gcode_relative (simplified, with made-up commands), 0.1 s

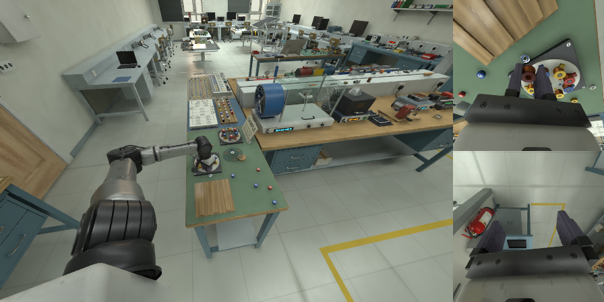R 363 -514 478, 0 0 -100, 0 100 0, 94. L 282 629 74, 2 -3 -100, -55 84 -4, 24. Base. Head 69 45. Camera 189 76 752, 25 67 -70, 93 -36 0

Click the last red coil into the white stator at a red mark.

T2 G91 G1 X8.5 Y11.1 Z-1.4 A0.3 B0.4 C-3.7 S0.0
